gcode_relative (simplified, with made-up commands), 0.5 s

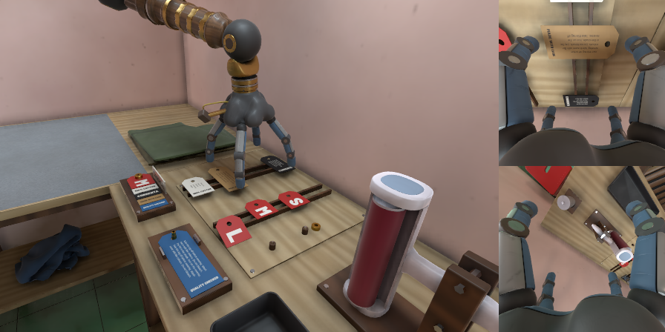R 645 -424 317, 0 0 -100, 0 100 0, 195, tips 0 -110 179, 109 0 179, 0 109 179, -109 0 179. L 635 178 49, 11 1 -99, -75 65 -7, 195, tips 0 107 179, 107 0 179, 0 -107 179, -107 0 179. Camera 304 -397 365, 44 77 -45, 87 -48 3

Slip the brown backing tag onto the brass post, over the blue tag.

T2 G91 G1 X0.9 Y-1.2 Z-18.3 A0.0 B0.0 C0.0 S195.4
